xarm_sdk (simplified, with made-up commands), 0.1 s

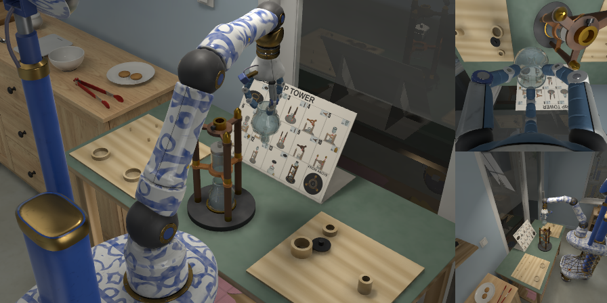R 546 102 398, 0 1 -100, 50 86 1, 44, tips 0 -29 146, 25 15 146, -29 16 147. Base. Camera -554 -838 1256, 58 58 -57, 70 -72 -1
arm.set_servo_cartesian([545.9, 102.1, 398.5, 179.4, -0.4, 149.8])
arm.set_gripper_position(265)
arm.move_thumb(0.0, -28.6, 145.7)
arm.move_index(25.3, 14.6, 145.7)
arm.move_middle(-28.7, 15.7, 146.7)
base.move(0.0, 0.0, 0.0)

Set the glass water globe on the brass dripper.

arm.set_servo_cartesian([527.4, 145.2, 427.3, 179.7, -1.0, 150.3])
arm.set_gripper_position(178)
arm.move_thumb(0.0, -9.4, 137.8)
arm.move_index(-1.5, 4.8, 133.2)
arm.move_middle(0.8, -0.4, 132.2)
